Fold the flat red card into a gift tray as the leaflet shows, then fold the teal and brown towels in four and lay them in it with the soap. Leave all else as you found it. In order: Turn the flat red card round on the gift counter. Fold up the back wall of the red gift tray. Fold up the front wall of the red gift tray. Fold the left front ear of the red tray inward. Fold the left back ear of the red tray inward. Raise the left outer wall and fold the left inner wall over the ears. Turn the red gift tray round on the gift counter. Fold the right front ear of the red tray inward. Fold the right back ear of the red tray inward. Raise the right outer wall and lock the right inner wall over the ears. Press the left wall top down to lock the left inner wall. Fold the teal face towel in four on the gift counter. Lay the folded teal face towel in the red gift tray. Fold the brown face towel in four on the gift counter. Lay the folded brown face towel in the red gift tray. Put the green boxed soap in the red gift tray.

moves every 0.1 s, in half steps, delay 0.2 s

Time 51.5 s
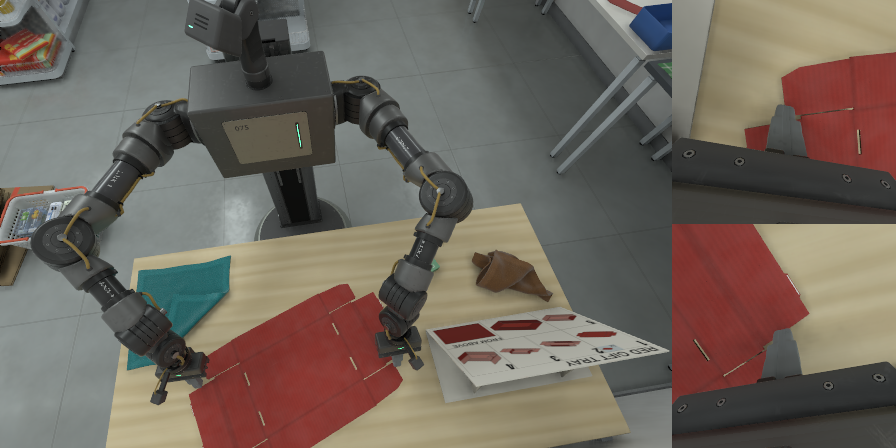C563 R400743251507593464401502486000e358649316 L538742264507590458401501485000e558650341

R500514500 L504514499
R503514500 L500514500
R500514500 L500514500
hold
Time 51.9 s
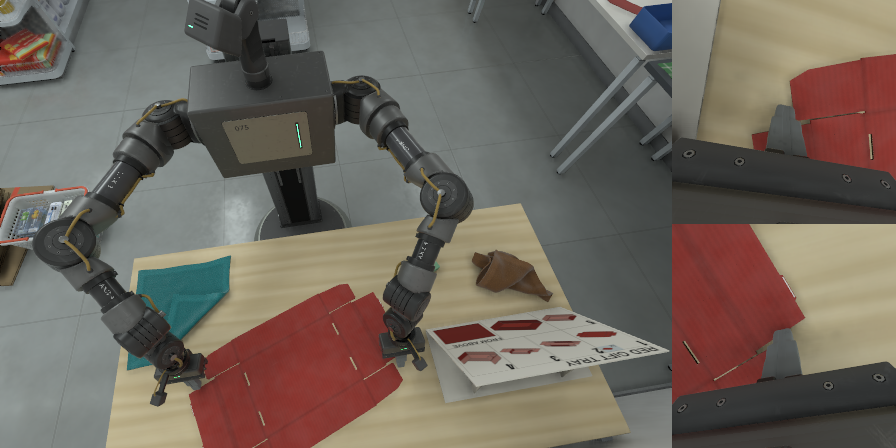C563 R399746251507593464401502485000e358650316 L540745264507590458401501485000e559652342

hold
hold
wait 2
R500498503
R501496504
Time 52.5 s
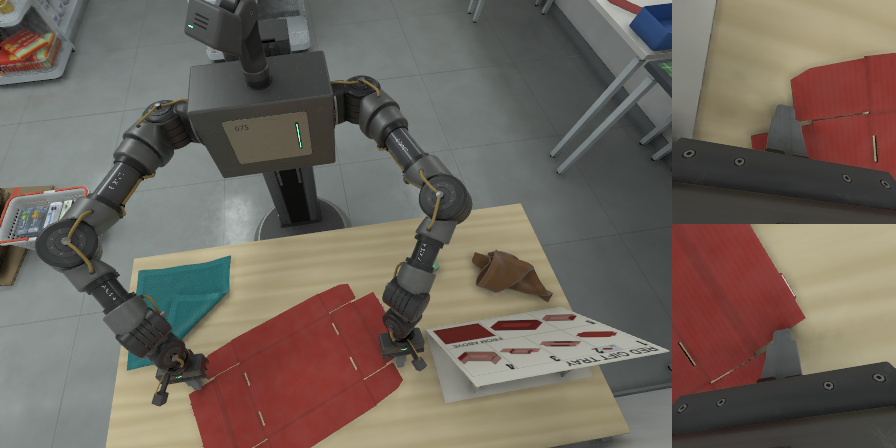C563 R399747251507593464401502485000e358652316 L540746264507590458401501485000e559653341

hold
hold
hold
R500502500 L500502500
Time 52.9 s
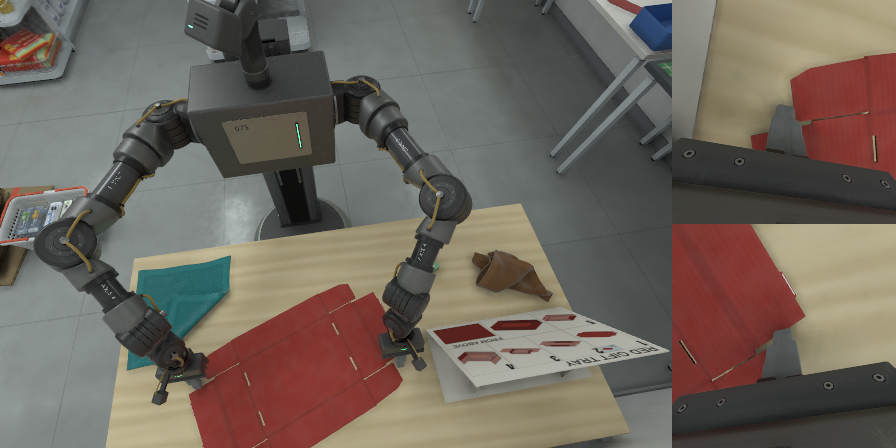C563 R399746251507593464401502485000e358651316 L540746264507590458401501485000e559653341

R500504500 L500504500
L500504500
R500504500 L500504500
R498504501 L500504500
R500504500 L500504503
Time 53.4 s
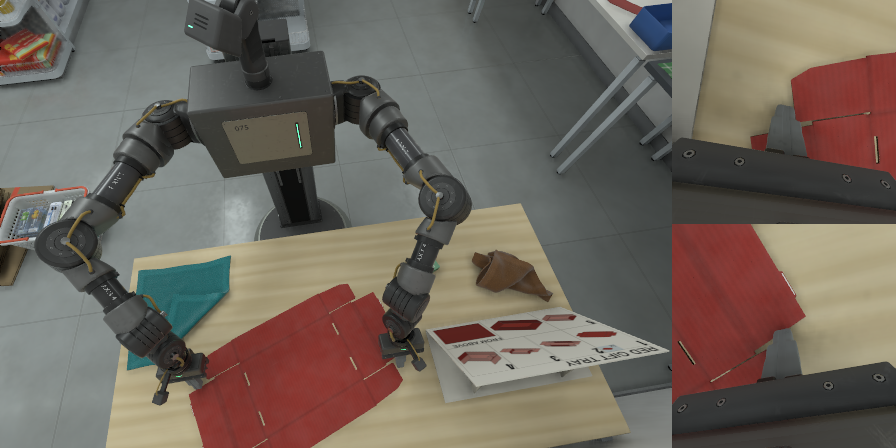C563 R399747251507593464401502485000e358652316 L540747264507590458401501485000e559653341

R502502499 L501504512502500499500
R505502496 L501504522
R508502494497500500500 L499506528504500499500
R512502493 L499506531506500501500
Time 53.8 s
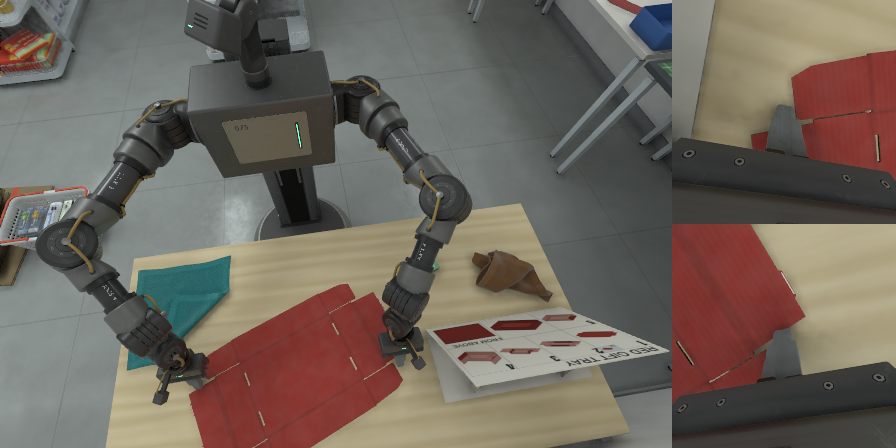C563 R399747251507593464401502485000e358652316 L540747265508590458401501485000e559654341

R512502493 L497506532506500501500
R512502493499500498500 L497506532506500501500
R512502493 L497506532506500501500
R512502493497500500500 L495506534507500502500
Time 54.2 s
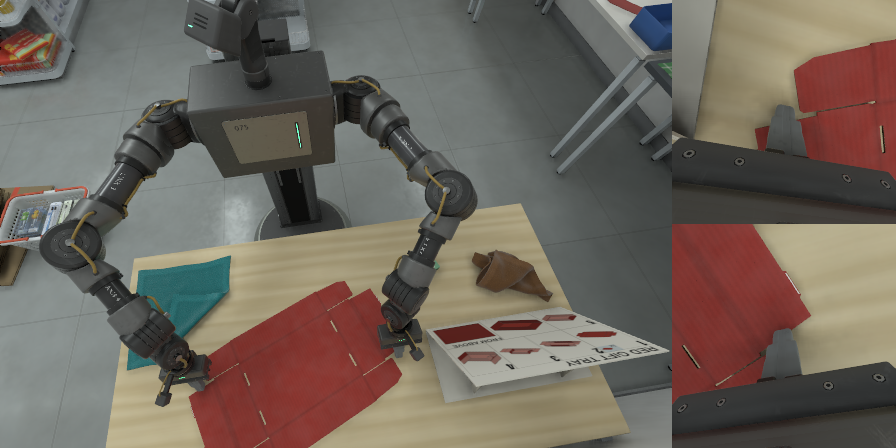C563 R401747250507592463401502485000e360653315 L540747271508591460401502485000e562652343

R512502493 L497506535507500502500
R512502493 L499506536507500502500
R511502494 L499506536507502500500
R511502494497500500500 L498506537507502500500
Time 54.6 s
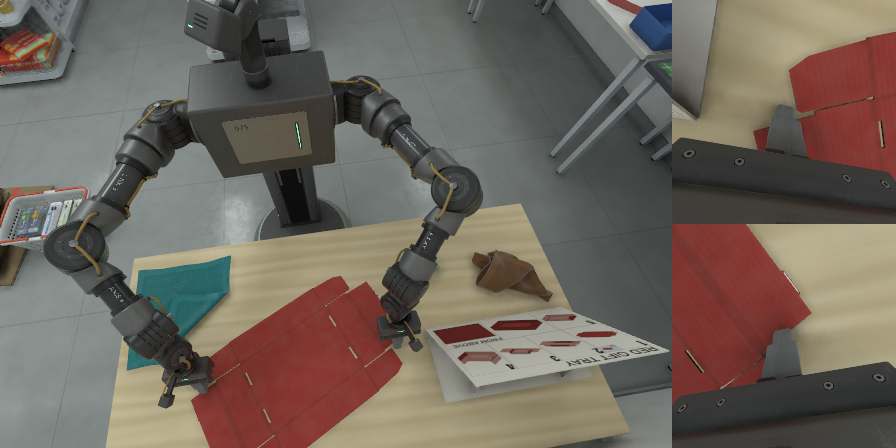C563 R403747248507592461401502485000e361653315 L539747277507593463401501484000e565651345

R510502493 L499506538507500502500
R511502492 L498506540507500502500
R512502493499500498500 L498506540508500501500
R512504493497500500500 L498506540508500501500
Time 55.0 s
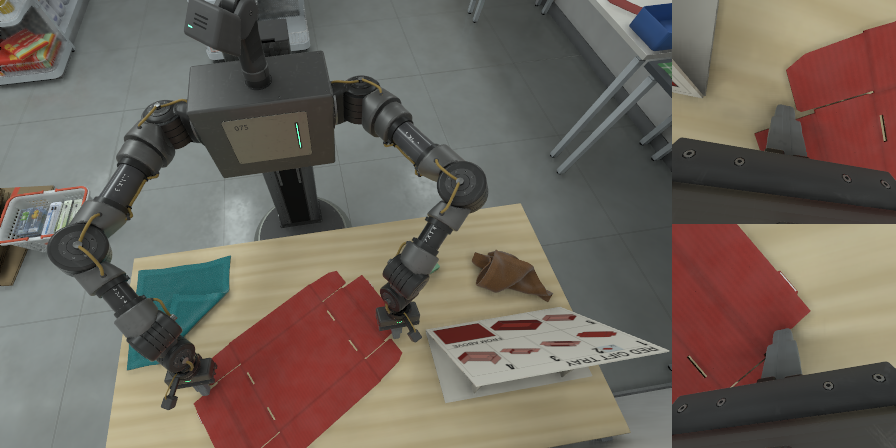C563 R405747247507591460401502485000e363654314 L539747284506594465401501485000e569650347

R512504493 L496506541508500501500
R512502493497500500500 L497506542508500501500e506494505
R514502492 L497508542508500501500e508492507
R514504492 L496508541508502501500
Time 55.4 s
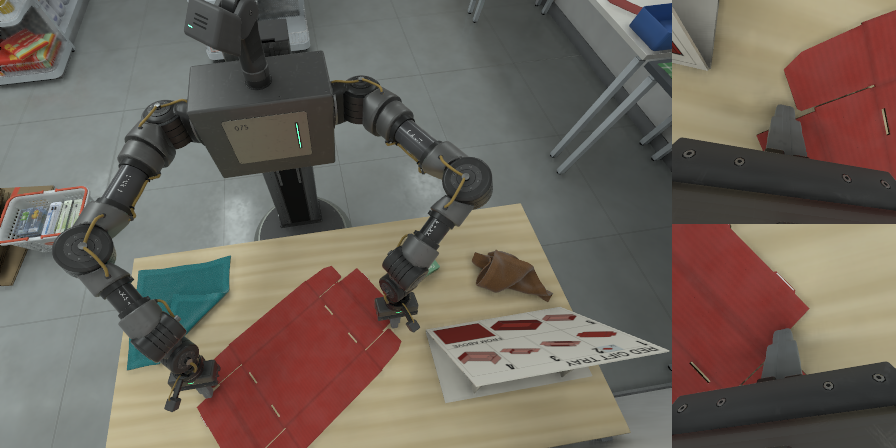C563 R408747245508591459401502485000e365654314 L538748292505595469401501485000e571649349

R515504493499500498500 L494508545508502501500
R515504493497500500500 L494508545508500501500
R515504493 L494508545508500501500
R514504495497500500500 L493508543510500503500
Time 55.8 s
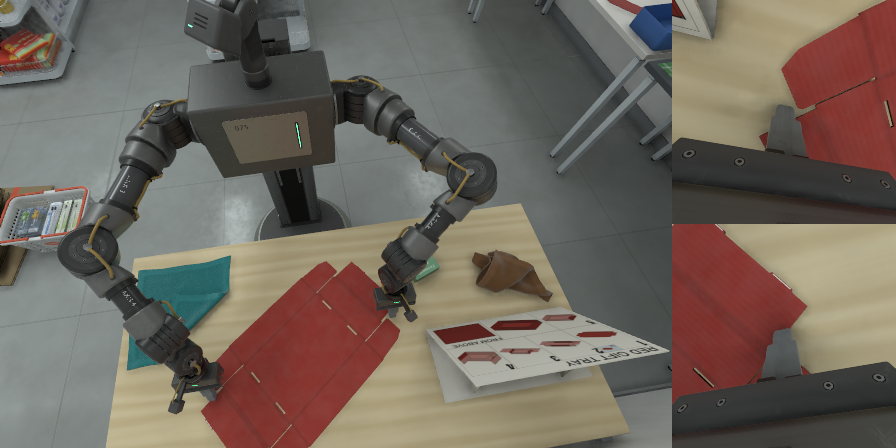C563 R411747244508590457401502485000e368655313 L538748300505596473401501485000e574648352

R509504496 L495508529508500501500
hold
hold
hold
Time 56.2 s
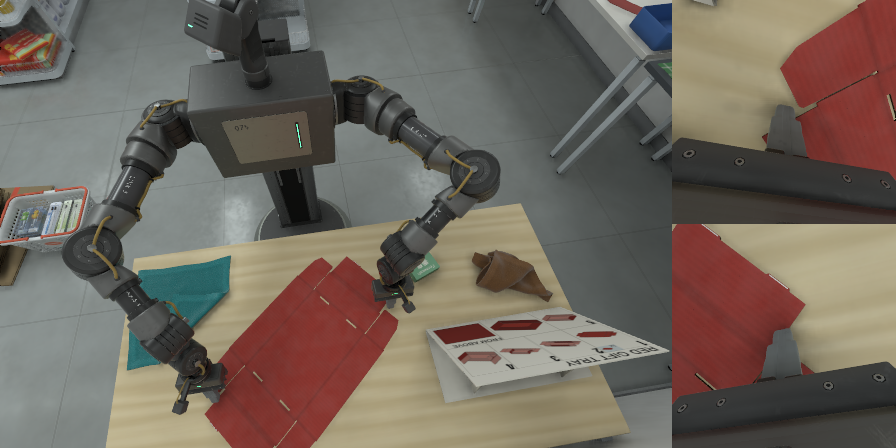C563 R413747243508589456401502485000e369655313 L537748305504597476401501485000e575647353

R509502498 L494506522506500501500
R516502495 L489506538507500502500
R520502493497500500500 L488506544508502501500
R518504494 L488506544510502503500
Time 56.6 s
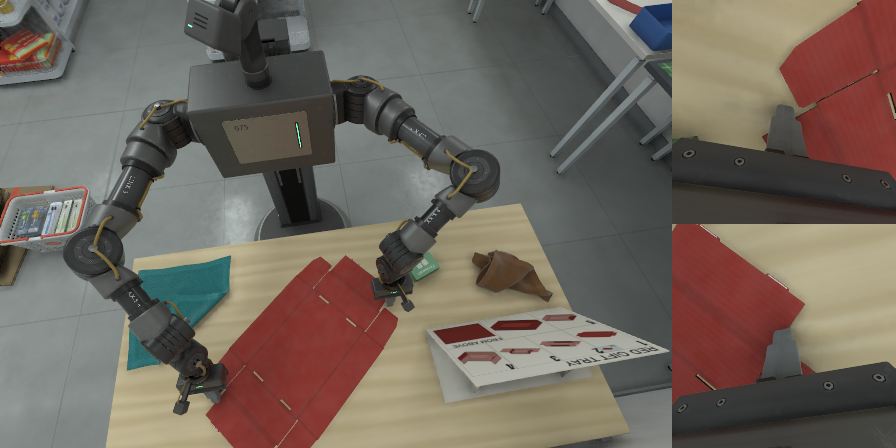C563 R414747242508589456401502485000e370655313 L536748308504597477401501484000e575647353

R518504494 L488506547510500503500
R518504494499498498500 L490506546510500503500e497496500
R518504494497498500500 L488506544511500502500
R518504494497500500500 L487508545511500502500
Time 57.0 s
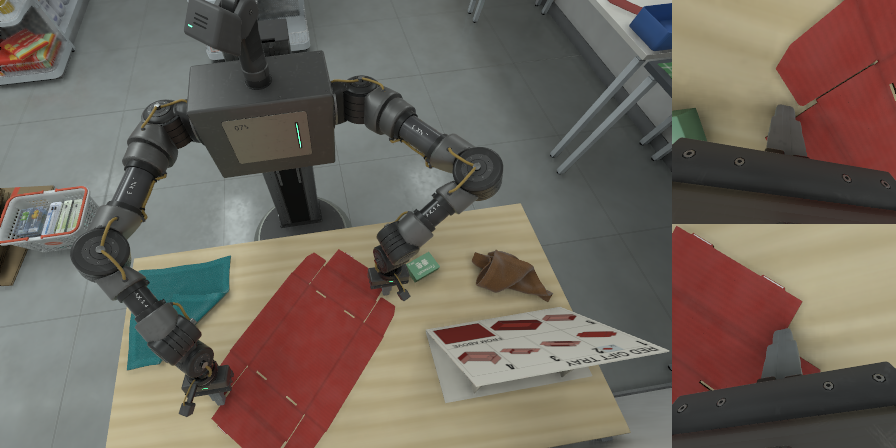C563 R417747241509589454401502485000e373656312 L534748316503598481401500485000e577647354

R518504494497500500500 L485508547508500501500
R521504494497500500500 L484508545510500503500
R521506494 L483508543510502503500
R521506494499500498500 L482508542510502503500
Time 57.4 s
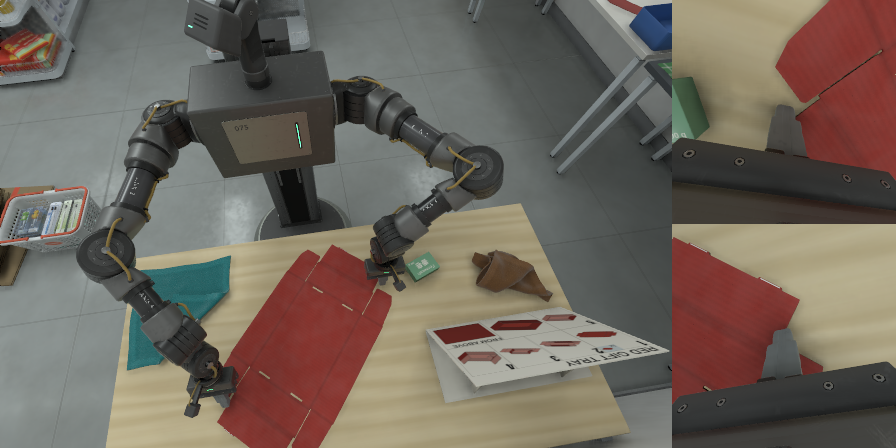C563 R421747240509587452401502485000e376657312 L531748326502599486401500485000e577646354

R519506495497500500500 L480508543511500502500
R519506495497500500500 L479508541511500502500
R519506495 L476508541510500503500
R519506495499500498500 L478508540510500503500
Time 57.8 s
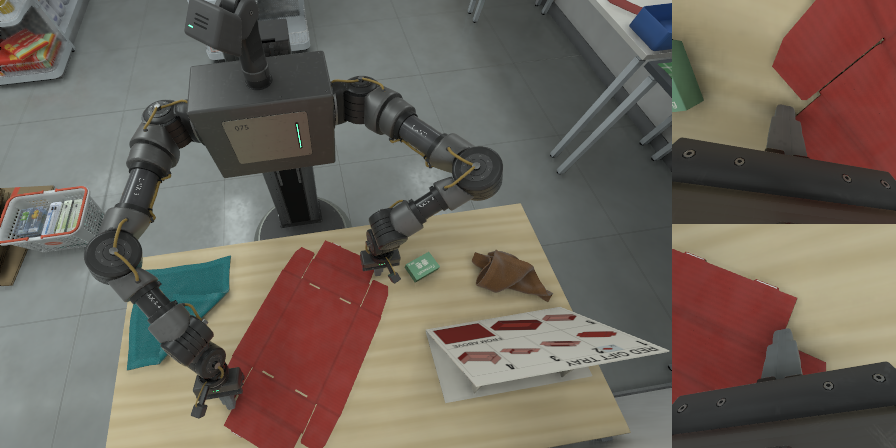C563 R425747239509586451401502485000e379658312 L528748332502600491401501485000e576646354

R522506496497500500500 L476508538510500503500
R522506496497500500500 L475508537510502503500
R522506496 L474508535511502504500
R521506494499500498500 L474508535511500504500e486502488
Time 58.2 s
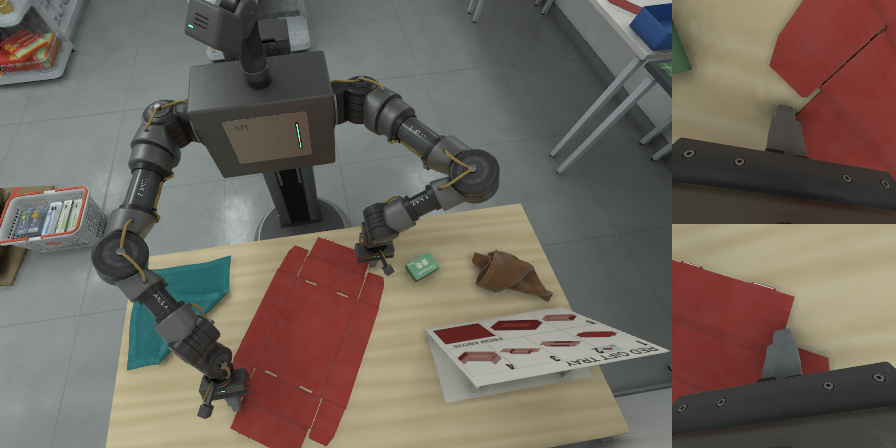C563 R429746238510585449401502485000e382659312 L525748339502600495401501485000e574646352

R522506496497500500500 L473508533510500503500
R520506497 L473508531508500501500
R520506497499500498500 L473508531510500503500
R520506497499500498500 L473508531508500504500
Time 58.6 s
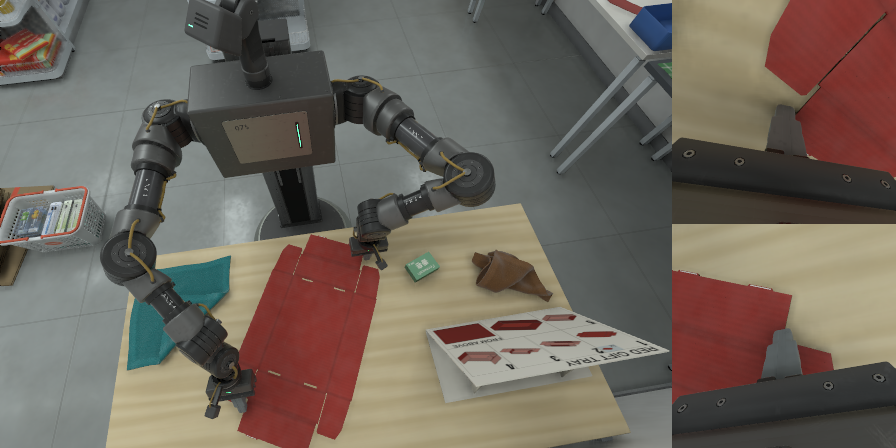C563 R433746237510584447401502485000e386660311 L520748346501600500401501485000e571646350

R519506498497500500500 L469508531508502504500
R519506498 L467508530511502504500
R519506498 L468506527511502504500
R519506498499498498500 L469508526510500503500
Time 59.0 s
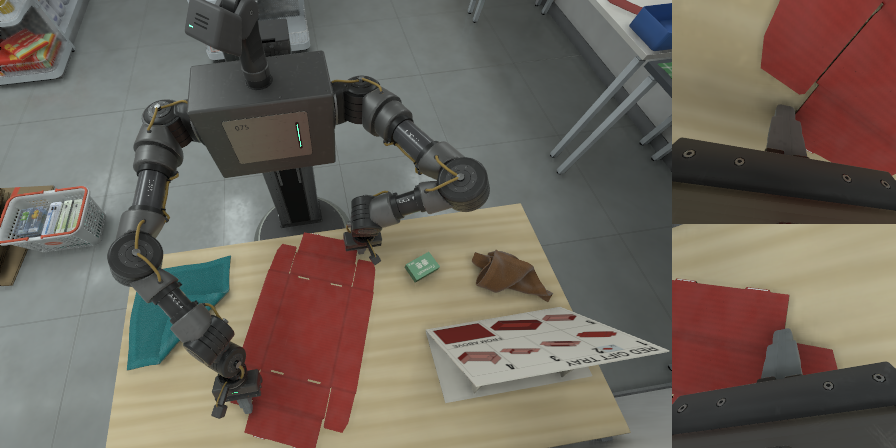C563 R437746236510583446401502485000e390661312 L515748352500600504401501485000e567647346

R519506498 L471508525508500504500
R519506498499500498500 L468508527509502506500
R520506500497500500500 L468508524511502504500
R520506500 L465508524511500504500
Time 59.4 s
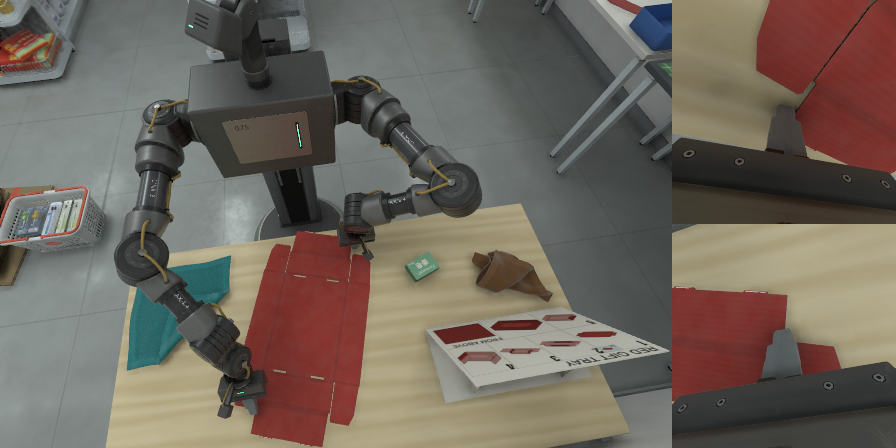C563 R440746235511583445401502485000e392661312 L511748356500600507401501485000e563648344

R517506499 L469508521509500506500
R516506501499500498500 L469508521509502506500
R516506501 L470508520508502504500
R517506499 L467508520508500504500
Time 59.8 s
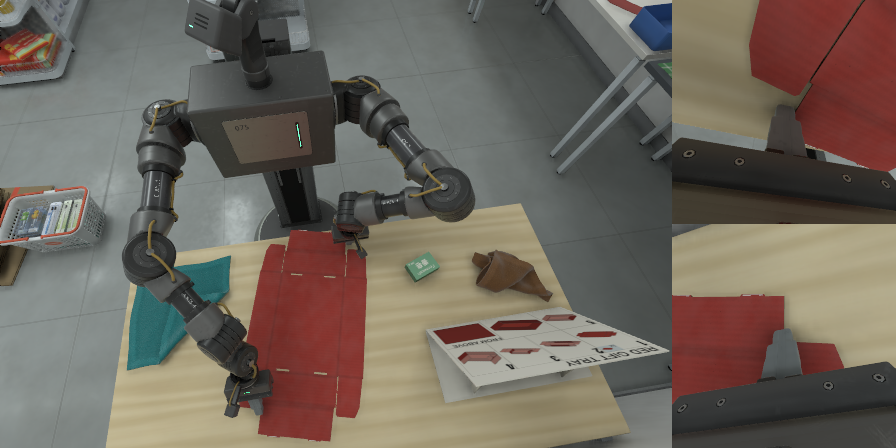C563 R444746235511582443401502485000e395662312 L506748359499599512401501484000e559649342

R517506499500500500500 L467508520508500504500
R516504501497500500500 L471508517508502504500
R514504502 L471508517
R514506502 L471508517506500505500e486510491
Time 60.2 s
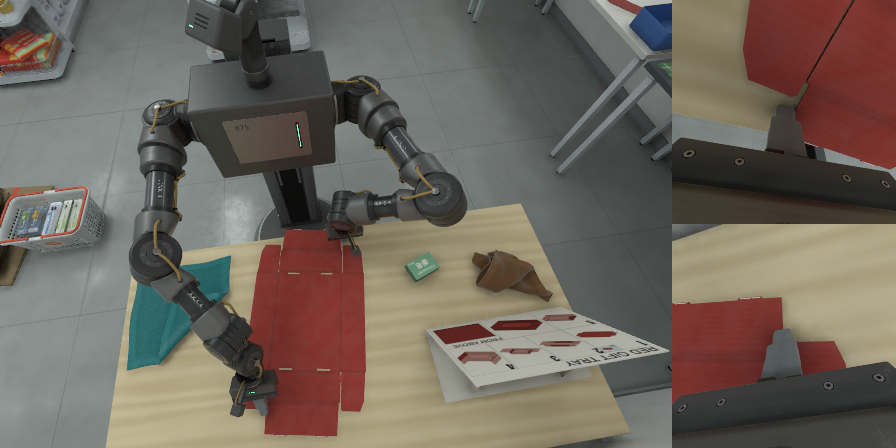C563 R447746235511581442401502485000e398663312 L502748363498599516401501485000e555650340

R516506501 L472508516506500505500e484510492
R514504502500500500500 L475508514507500502500
R514504502499500498500 L474508512
R513504500 L474508512506500505500
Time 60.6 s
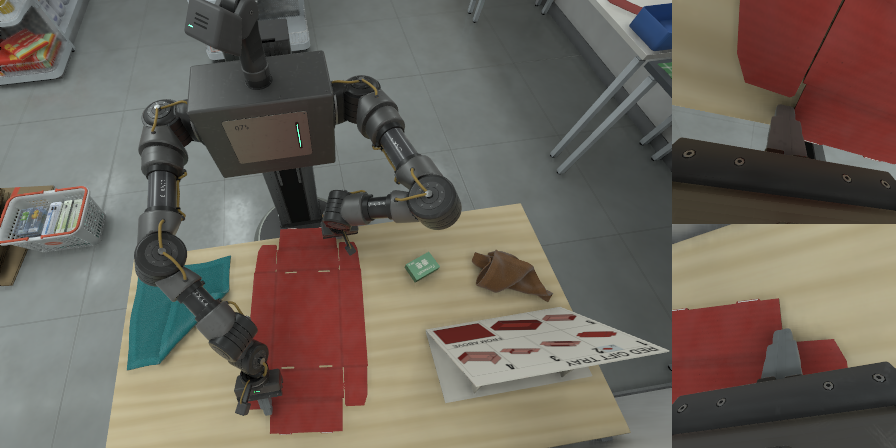C563 R450746235511580441401502485000e400664313 L498748365497598519401500485000e551650338

R513504500 L474508512506500505500
R511504502498498501500 L476508511
R511504502 L477508510505500504500
R510506500500500500500 L479508509505500504500
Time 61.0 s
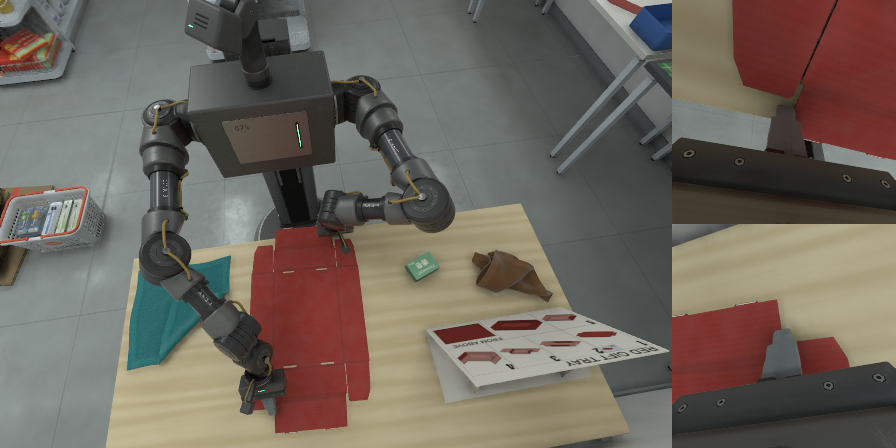C563 R453746235511580440401503485000e402664313 L494748367497598522401500485000e548651337

hold
R503504500 L488508504
hold
hold
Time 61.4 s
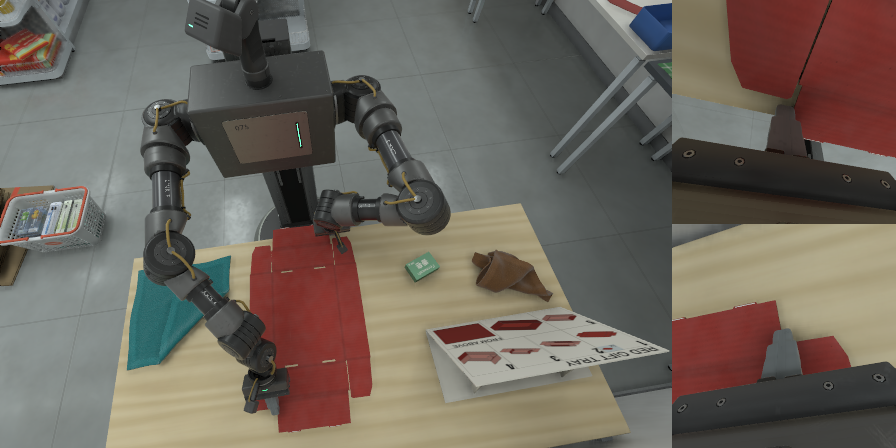C563 R455746235511579440401502485000e404665313 L492748368497597524401500485000e545651336

hold
L491506504504500505500
R501502504 L489506508506500505500
R500502510 L490506513508500504500
R500502513 L491506517510500503500
R499502516 L491506522510500503500
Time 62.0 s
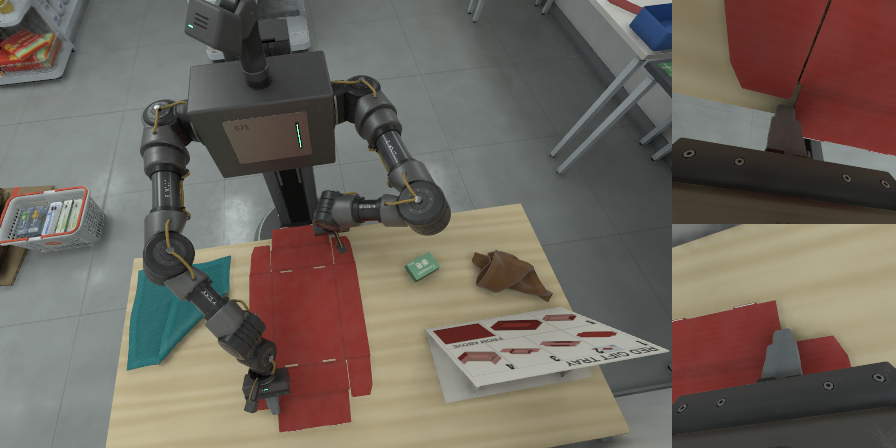C563 R455746236511579440401502485000e404664313 L491748369496597526401500485000e546652336

R499502516500500500500 L491506522511500504500
R499504516e492490499 L491506522511502504500
R498504514 L491506522510500503500
R499504516 L493508520510500503500
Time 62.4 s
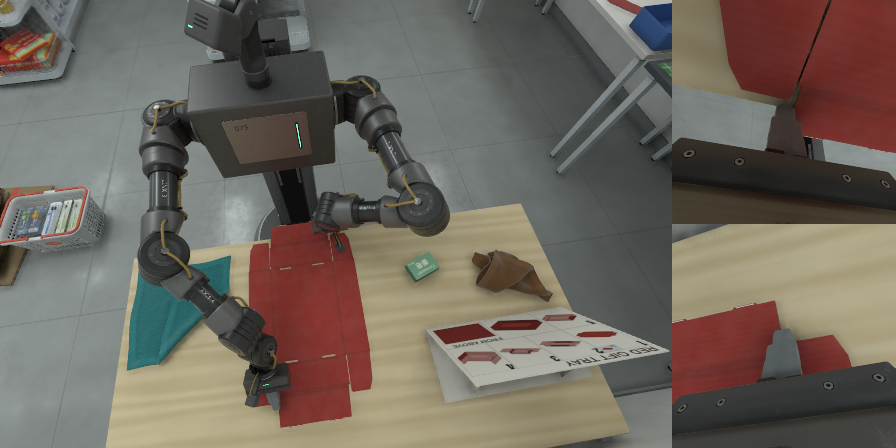C563 R455746238512579439401503485000e402663313 L490748372494595532401499485000e546653336

R499504516 L494510515
R499504516 L496506505
R499504516 L497508502
R498504514 L497508502
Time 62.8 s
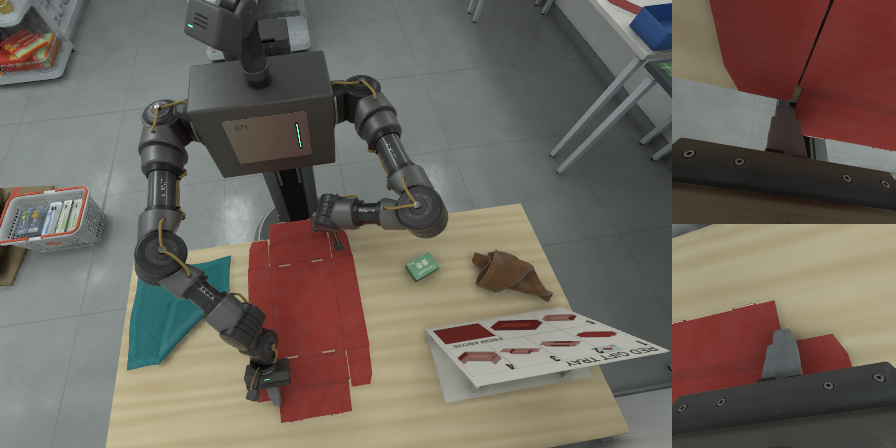C563 R455746241512578439401503485000e401662313 L488749376493593536401498485000e546656336

R499504508
hold
hold
B499500500
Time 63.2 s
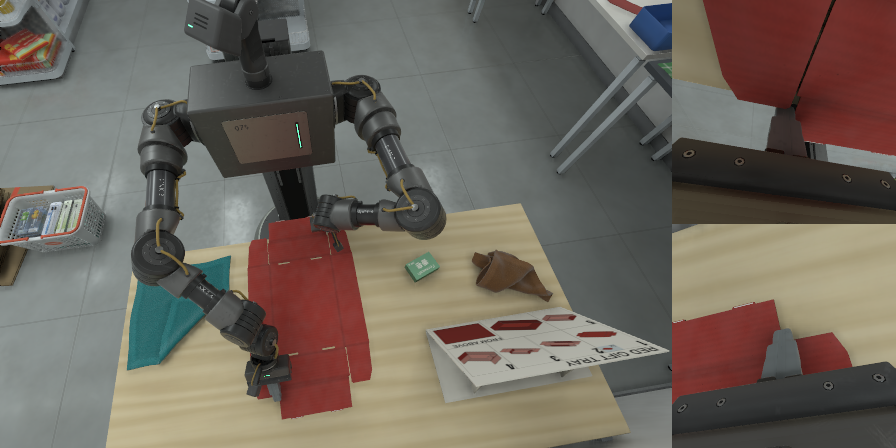C563 R455746243511579439401502485000e400661313 L488750376493593536401498485000e545658336

B491500500
B476500500
R497504510 B461500500
B452500500
B449500500
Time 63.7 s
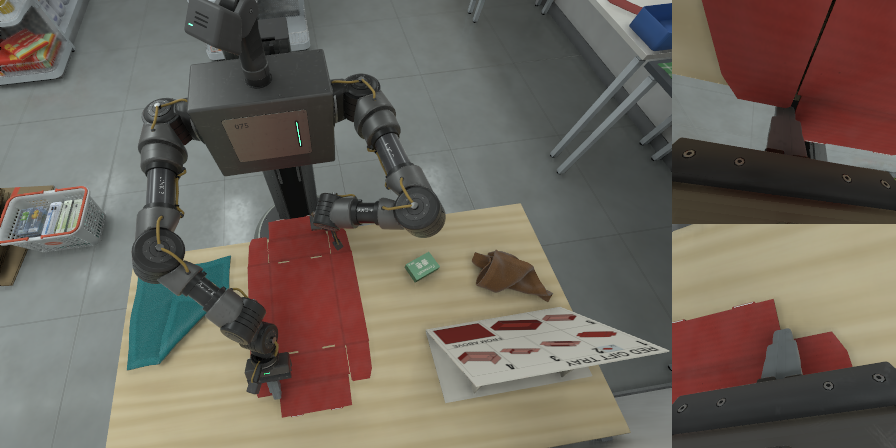C563 R455746246511579439401503485000e399661317 L487750380493593537401498485000e545658340

B454500500
B467500500
B484500500
hold
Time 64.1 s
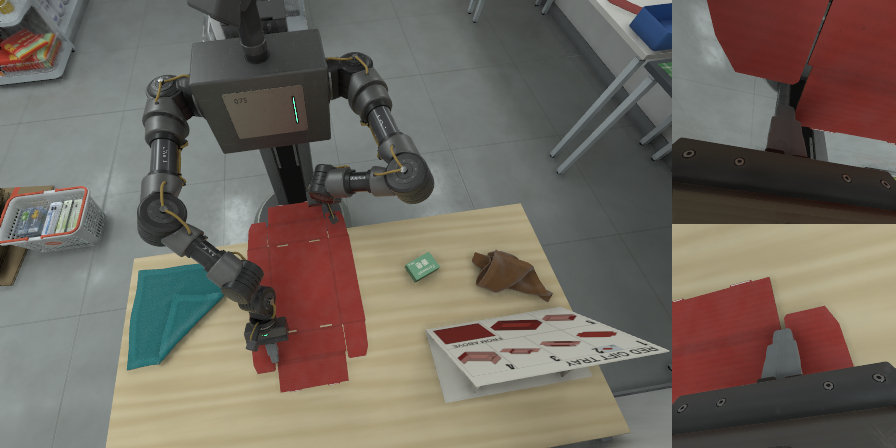C563 R451746271512579439401502484000e396662341 L484750404493593536401498485000e541658364

hold
L500502497
hold
hold
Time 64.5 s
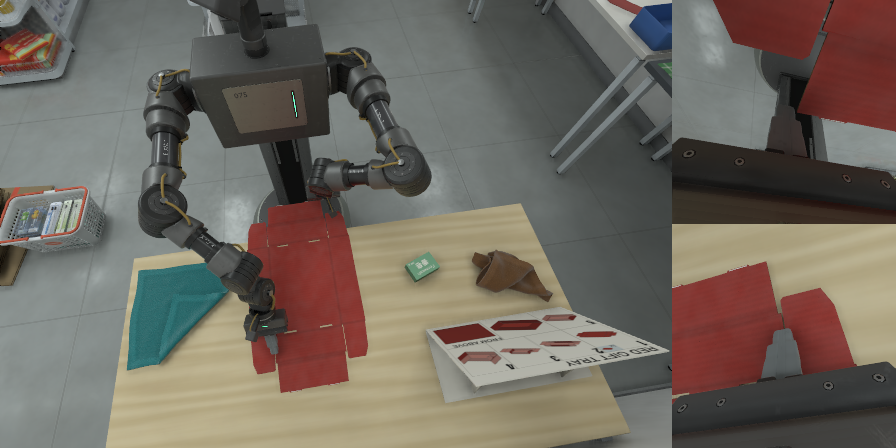C563 R451746272512579440401503485000e395661342 L484750405493593536401498485000e541658365

hold
R504492505500500500500 L521494504
R507484512 L542488508
R515484523507500502500 L549486508
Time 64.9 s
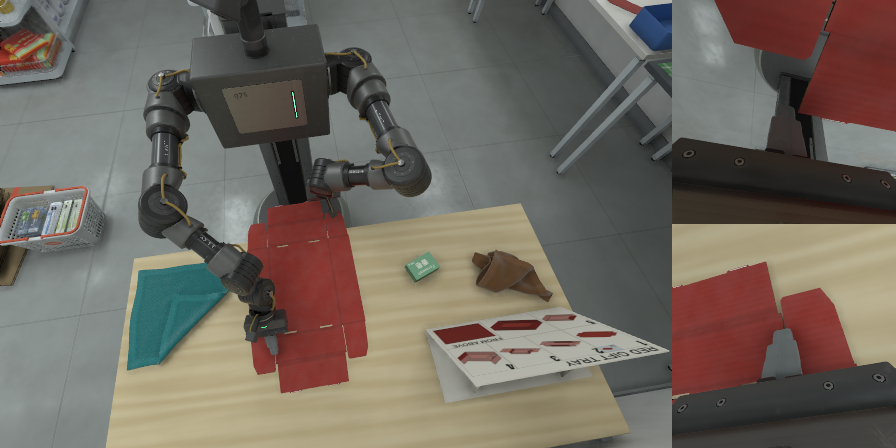C563 R451746272512579439401503485000e396661342 L484750405493593536401498485000e541658365

R519490535512500503500 L545488503498500501500
R525494546515500503500 L532490493494498509500
R526500551515500503500 L521490481489496516500
R530500553515500503500 L515490476487496520500
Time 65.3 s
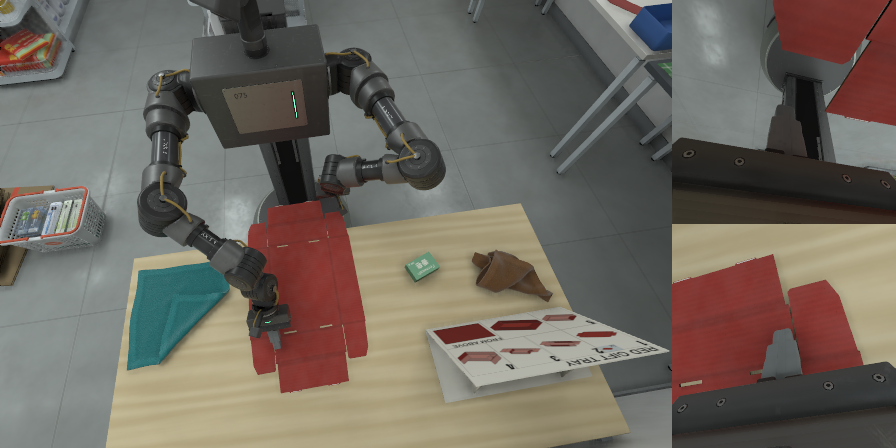C563 R454743277511581443401502485000e397659342 L493747406492593536401498485000e551655369

R530500553516500505500 L511492472486496521540
R531500554516500505500 L507492470486496521540
R529500551515500503500 L507492470485496519540
R527500552515500503500 L507492470486496521540
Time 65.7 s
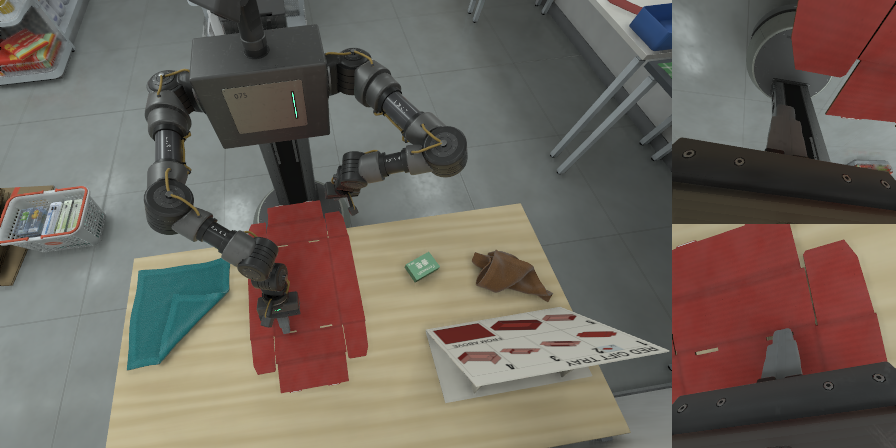C563 R460743288509588453401502485000e403657343 L496745401479594527403483483000e567655378

R527500552515500503500 L507490470486496521540
R528502549515500503500 L507490470486494521540
R523504543515500503500 L508490471486494521540e550508555
R516506531510500503500 L508490471486496521540
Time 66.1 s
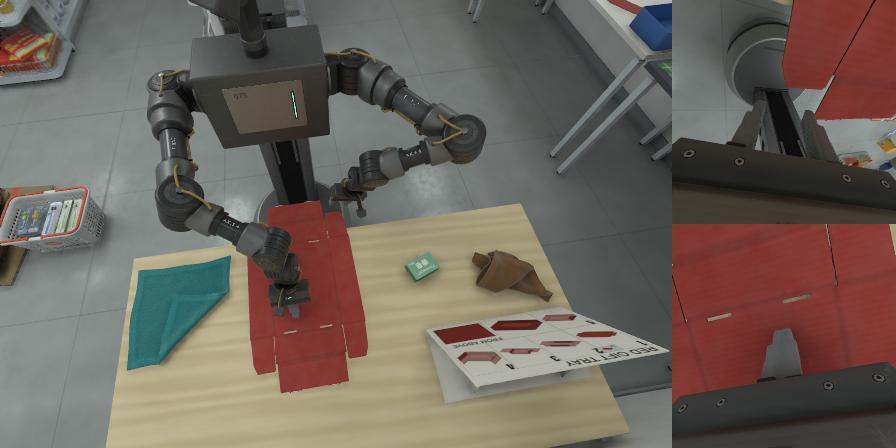C563 R466743299506593463401501485000e409656344 L498744395464592517407467483052e579656389

R508506517 L507490470486496521529
R503508508 L507490470486496521500
R501510502 L509488468486496521500
L508488471486494521500
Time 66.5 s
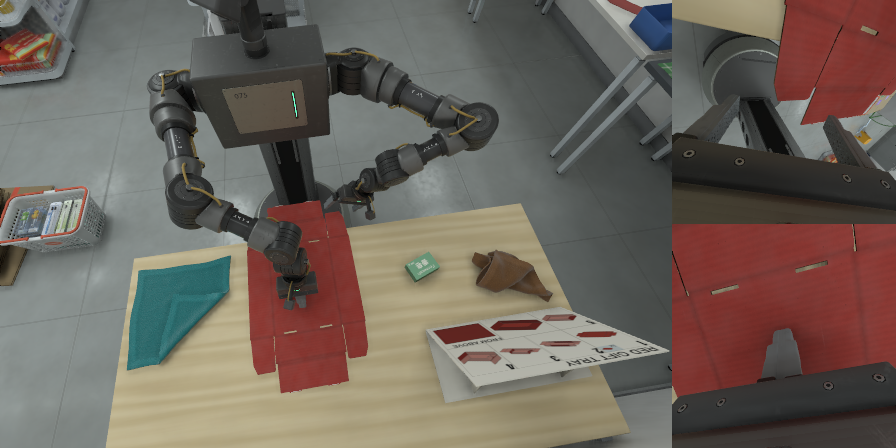C563 R470745306505595469401500485000e413657346 L499741387448585505415449484110e591659404

L508488471486494521500
L508488471486496521500
L508488471486496518500
L505494484491496512500
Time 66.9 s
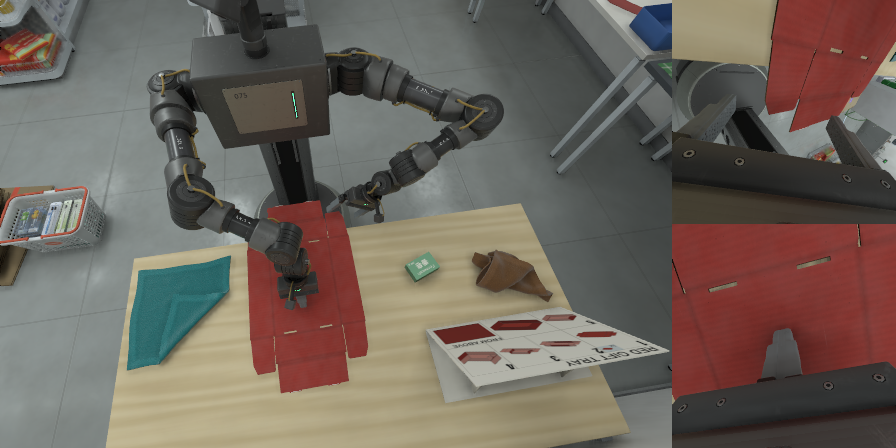C563 R470746306505595469401500485000e414658346 L501739382437577496424437487109e596662413

L502498493496498505500
hold
hold
R500504500
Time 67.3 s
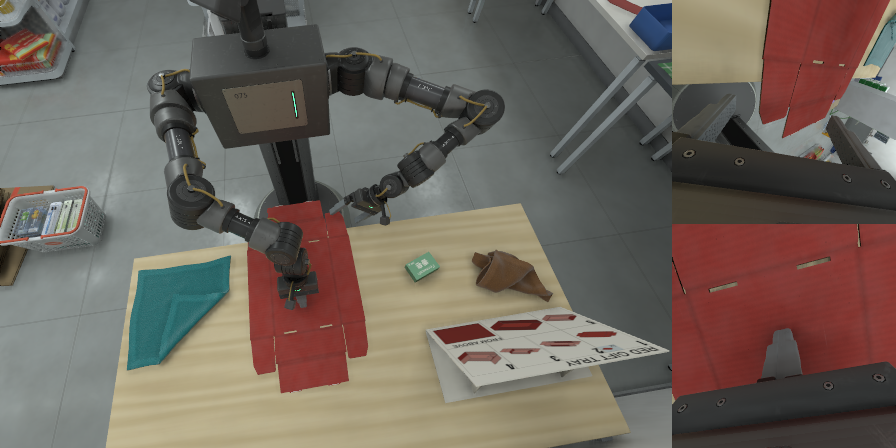C563 R470746306505595469401500485000e414658346 L502737378430571490430429490109e598664419

R500508500
R500510500
R500510500
R498512501
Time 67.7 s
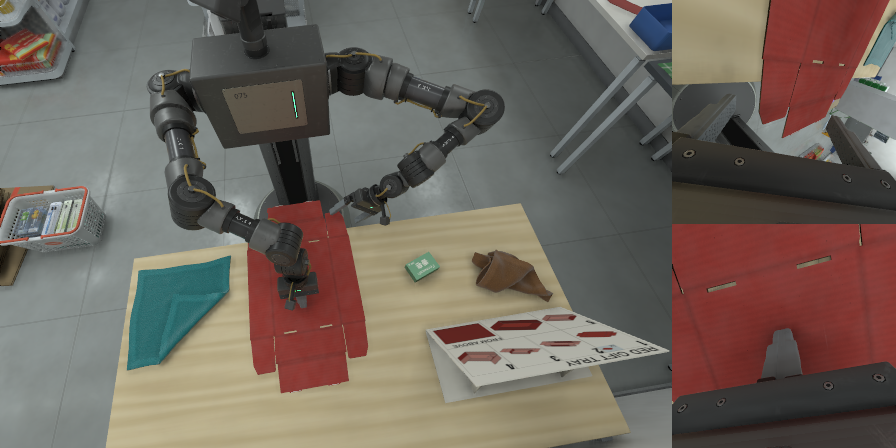C563 R470747306505595469401500485000e414658346 L502737378430571490430429490109e598664419

R498514501
R499516506 L500500497
R497516510
R497516515
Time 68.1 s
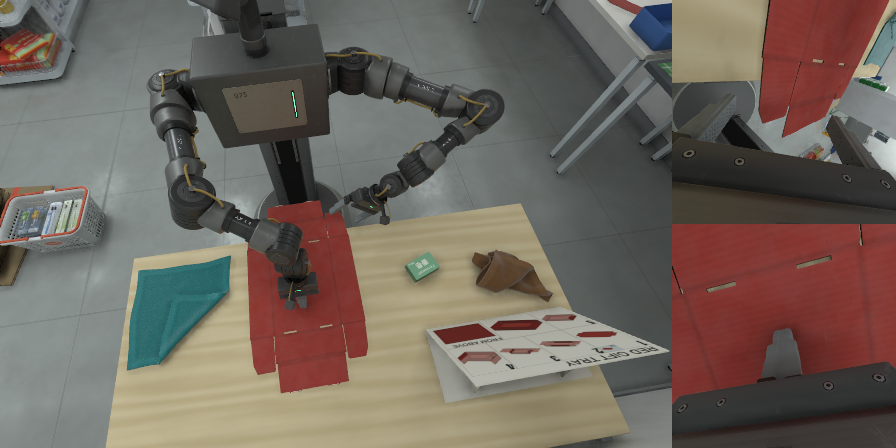C563 R470747306505595469401500485000e414659346 L502737378430571490430429490109e598664419

R496516518
R496516521
R496516521
R496514521
